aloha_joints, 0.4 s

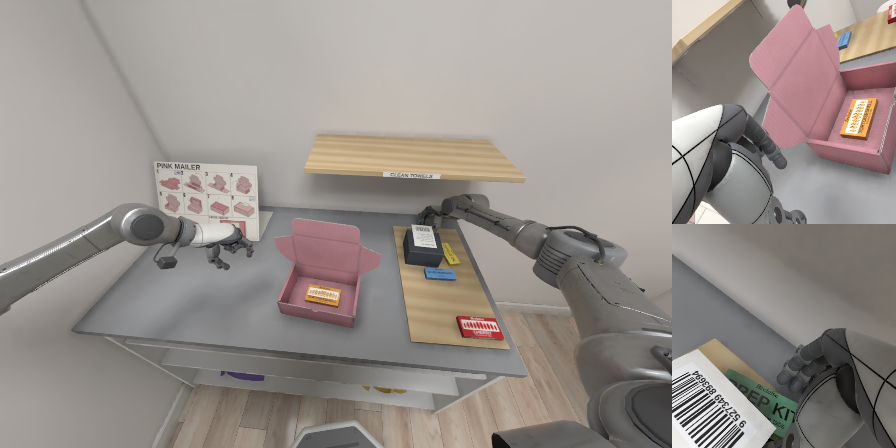R joints 49 54 -59 57 88 -35 5, 772 -464 28, -2 21 -98, 100 6 -1, 62, tips 12 12 134, 25 90 135, 7 90 135, -11 91 131. L joints 39 67 -41 105 -90 52 157, 556 212 192, 5 -7 -100, -53 84 -8, 30, tips 13 -19 134, 16 -83 135, 6 -47 80, -11 -43 71. Torso joints 777. Base. Head -7 42. Camera 139 -10 682, 73 -9 -68, -12 -99 0
[0.674, 1.177, -0.710, 1.838, -1.569, 0.902, 2.737, 0.29, 0.013, -0.019, 0.134, 0.016, -0.083, 0.135, 0.006, -0.047, 0.080, -0.011, -0.043, 0.071, 0.860, 0.936, -1.027, 0.997, 1.533, -0.606, 0.086, 0.60, 0.012, 0.012, 0.134, 0.025, 0.090, 0.135, 0.007, 0.090, 0.135, -0.011, 0.091, 0.131, 0.777, 0.000, 0.000, 0.000, -0.120, 0.739]

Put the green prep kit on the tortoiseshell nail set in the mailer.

[0.674, 1.176, -0.711, 1.837, -1.568, 0.902, 2.736, 0.29, 0.013, -0.019, 0.134, 0.016, -0.083, 0.135, 0.006, -0.047, 0.080, -0.011, -0.043, 0.072, 0.870, 0.941, -1.061, 0.998, 1.553, -0.586, 0.090, 0.58, 0.012, 0.014, 0.134, 0.025, 0.088, 0.135, 0.007, 0.088, 0.135, -0.011, 0.089, 0.131, 0.777, 0.000, 0.000, 0.000, -0.117, 0.740]
